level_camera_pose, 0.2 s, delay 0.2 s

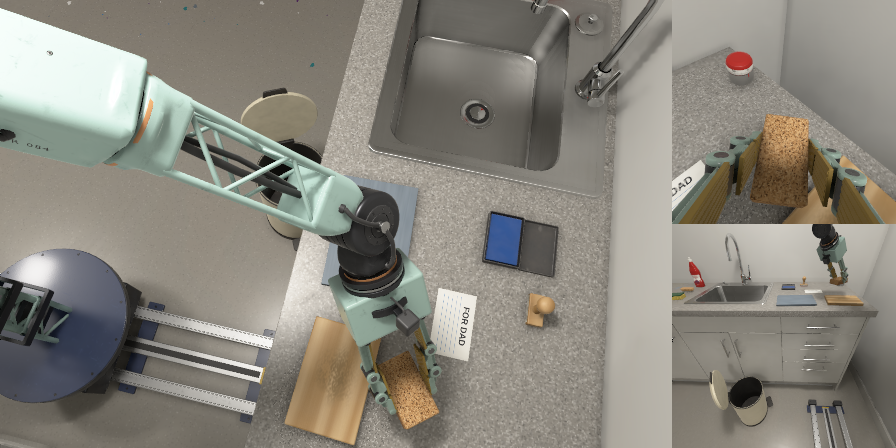R 122 871 32, 28 76 -59, -91 0 -42, 61. Camera 1894, 1 94 34, 100 -1 0
R531718258528576441409500458061

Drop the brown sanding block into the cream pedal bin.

R529716263528579445412500453051
